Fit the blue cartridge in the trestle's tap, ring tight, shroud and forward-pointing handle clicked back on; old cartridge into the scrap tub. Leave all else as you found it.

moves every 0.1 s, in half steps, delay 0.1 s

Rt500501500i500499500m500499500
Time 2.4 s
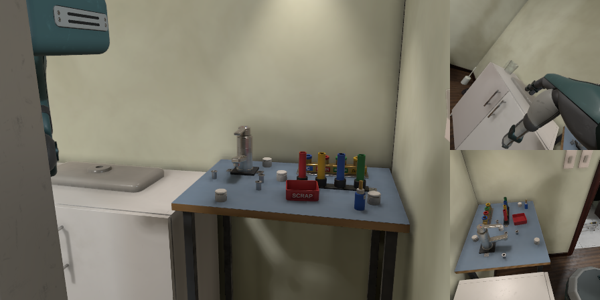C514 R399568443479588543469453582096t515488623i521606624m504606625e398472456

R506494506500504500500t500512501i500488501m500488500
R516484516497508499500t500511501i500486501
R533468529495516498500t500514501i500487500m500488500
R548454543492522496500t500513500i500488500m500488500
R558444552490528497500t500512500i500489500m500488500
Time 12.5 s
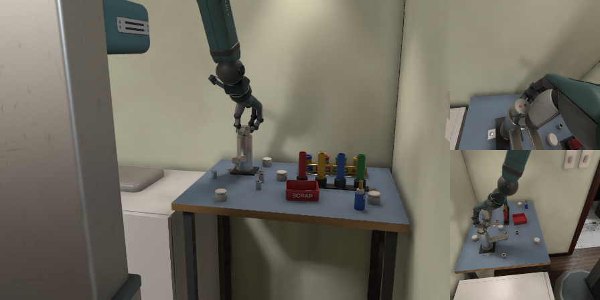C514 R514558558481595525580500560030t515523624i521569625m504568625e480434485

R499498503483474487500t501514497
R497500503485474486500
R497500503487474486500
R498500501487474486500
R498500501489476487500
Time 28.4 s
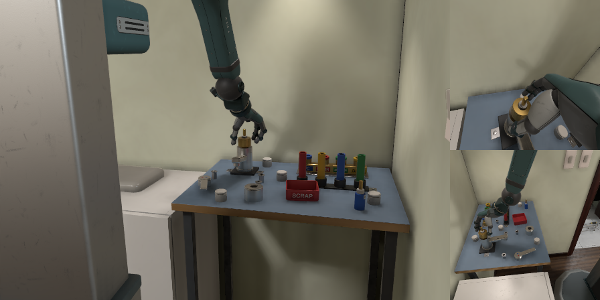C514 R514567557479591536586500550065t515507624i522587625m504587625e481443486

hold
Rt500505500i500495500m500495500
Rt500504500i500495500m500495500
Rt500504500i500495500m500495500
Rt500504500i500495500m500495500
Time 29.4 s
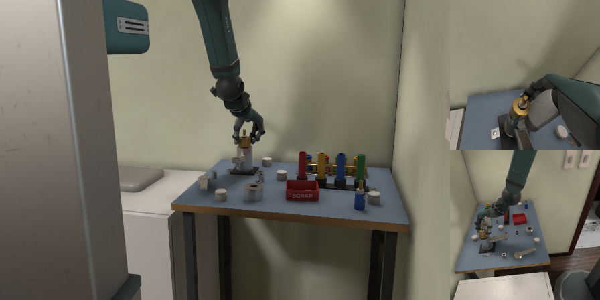C514 R514567557479591536586500550038t516519624i522572626m504572626e481443486

Rt500504500i499500500m500495500
R499500498t500505499i499496499m500498499
Rt501517496i499488497m500495498
Rt501523494i500483495m500492497
Rt501525493i499481495m500491497
R500500500499498498500
R500498500495494498500t502528492i499480494m501490497
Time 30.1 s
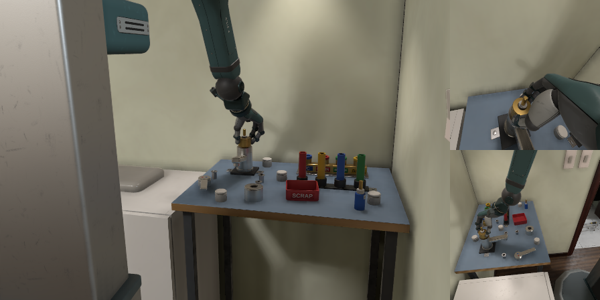C514 R514567557479591536586500551033t515522624i521570625m504570625e481443486

R500498500490490495500t502530490i499479493m501490496
R499498503486482490500
R499498503483476487500
R499498503483474487500
R497498503483474487500
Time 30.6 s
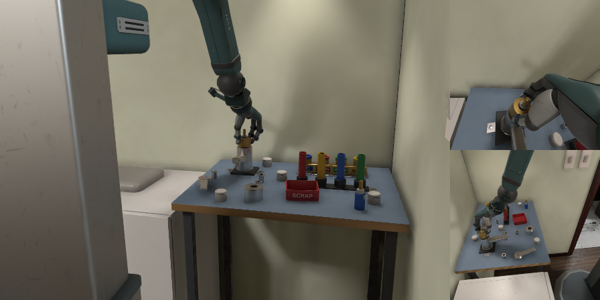C514 R514567557483596521577500564032t516523624i521570625m504569625e481442486

R497498503484472484500
R497500503484470484500
R497500503486470484500
R498500501488472483500
R498500501488472483500
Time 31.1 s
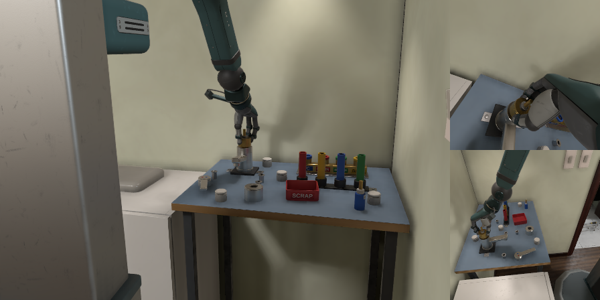C514 R514567558494600505557499582032t516523624i521570625m504569625e479442487

R496500501488470483500
R496502501490470482500
R497502499492470482500
R497502499491470480500
R497502499493472479500
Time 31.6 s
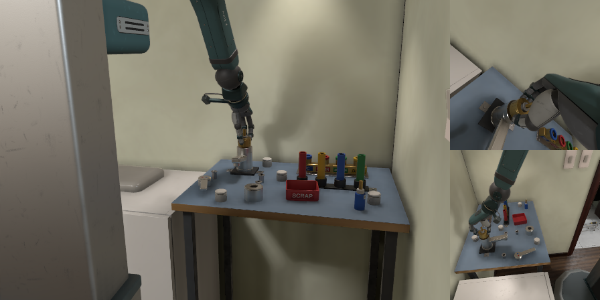C514 R513567558512599496533500594032t515523624i521570625m504569625e478442488

R497502499495472479500
R497502497495472479500
R497502497495472479500
R497504497497474478500
R497504497499474477500
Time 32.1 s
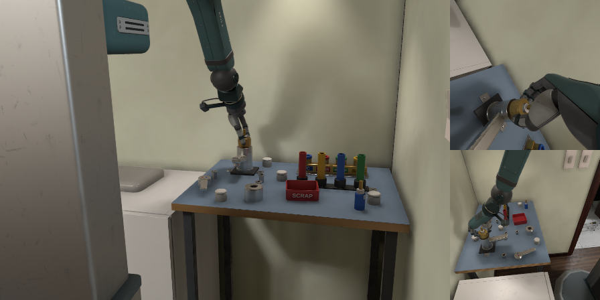C514 R513567558532595498508500600032t515523624i521569625m504570625e477442488

R499504496497478480500
R499502496499484485500
R501502497499492492500
hold
hold
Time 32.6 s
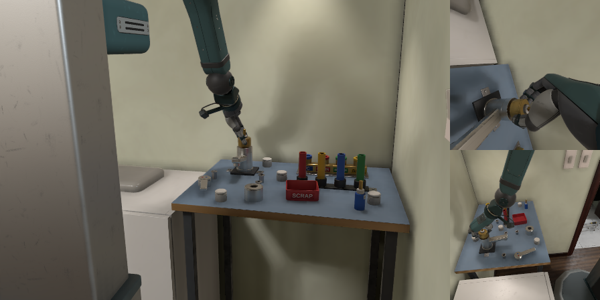C514 R513567558542591502496500600032t515522624i521569625m504570625e476442489

Rt502523494i499485496m501491497
R503500497t500508499i500495499m500497499
R503498497t500499500i500501500m500501500
Rt500497500i500503500m500503500
R504498499501504502500t500495500i500504500m500505500
R504498499503508508500t500483499i500517500m500516499
R504498501502514512500t500475500i499532499m500525500
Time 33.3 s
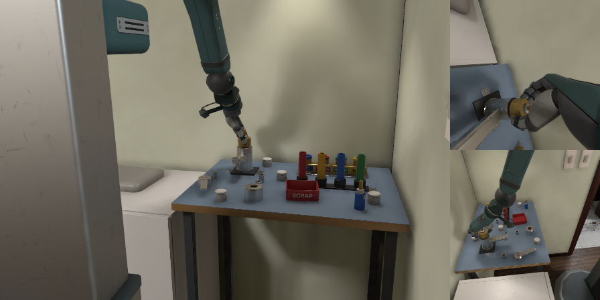C514 R513567557540592501498500600047t515515624i521577625m504578626e476441488

R505496502502520518500t500473499i500531498m500528500
R505496502503524520500i500517498
R503498501503526522500t500491498
R503498501503526522500
R504498499503526522500
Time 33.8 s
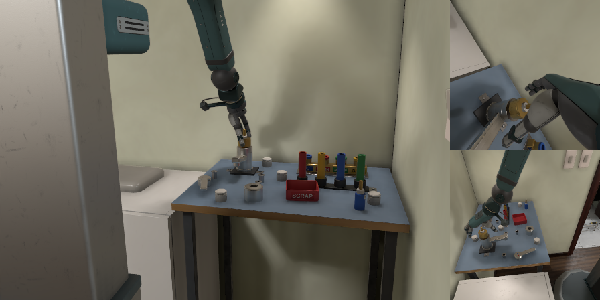C514 R513567558522598497520499598096t515488623i521606624m504606626e477441488

R499498492505526520500
R495498485506526519500
R491498480506526519500
R490500476506524517500
R491500480505518513500
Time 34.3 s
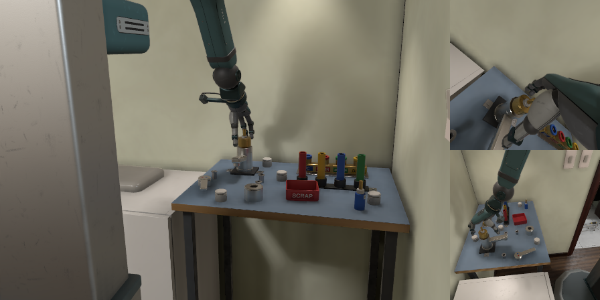C514 R511567554504600499543500590096t515488623i521606624m504606626e478438487

R493500485503512508500
R496500493501506504500
R499500498
hold
hold
hold
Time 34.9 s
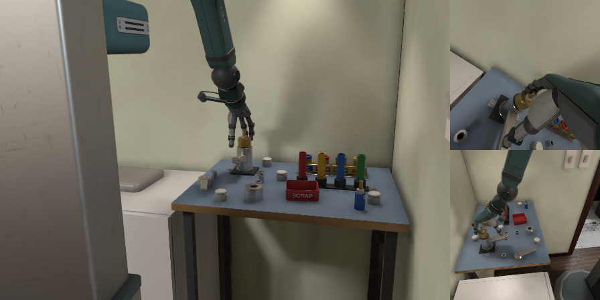C514 R510567552500600500548500588096t515488623i521606624m504606626e478437487

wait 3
R499500498
R496500493
R490500489
R475500494500496500500
R460500499500494500500
R455502492500494500500i500498501m501498500
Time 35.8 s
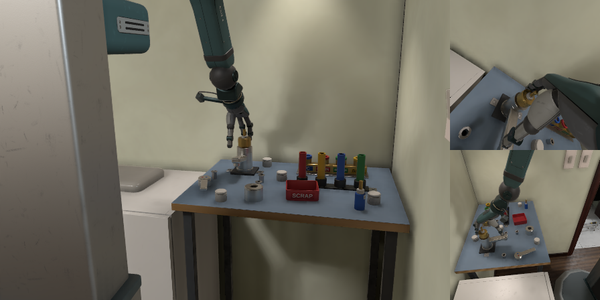C514 R507567551500600500547500589096t515488623i521607624m503610625e477436487

R459500480500496500500m502494501
R475500464m501491501
R493500456500502500500m499490501
R515502457500506500500m498491502
R535500461499510503500i500501500
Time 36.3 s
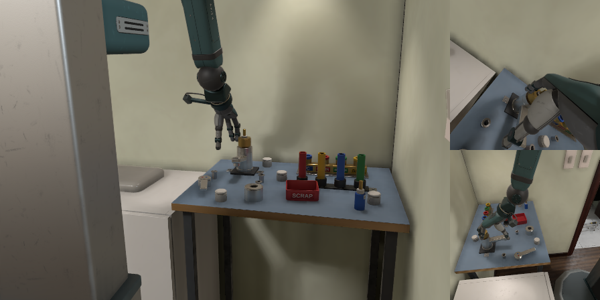C514 R499566544501600501544499590096t515487623i521605624m509606625e475432487

R551502470499512503500
R556504485499512503500m496503500
R553502505500510500500m496504499
R545500521500506500500i499507497m498504499
R531498534500502500500i500511496m500504499
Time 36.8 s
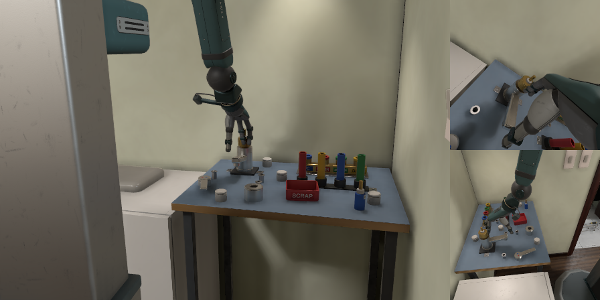C514 R510567540500600500552500586096t515488623i520597627m503603626e481433484

R510498543500498500500i502512496
R488500544500494500500i503513496
R466500543499490498500i503511496
R449500530499488498500i504504498
R446500514499488498500i504499500
